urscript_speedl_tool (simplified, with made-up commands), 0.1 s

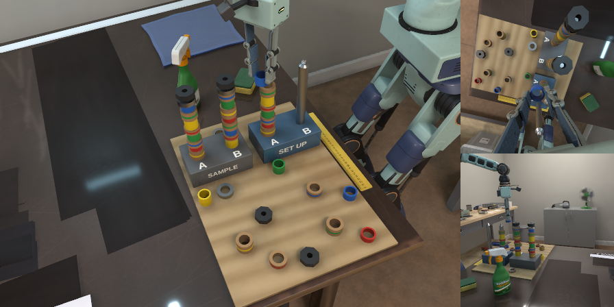R 29 528 728, 0 100 -1, -77 0 64, 32. Camera 834, -6 74 68, 100 8 0

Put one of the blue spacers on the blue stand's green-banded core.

speedl(in_tool([-0.127, 0.050, -0.033, 0.00, 0.00, 0.00]), a=5)
rq_move(204)
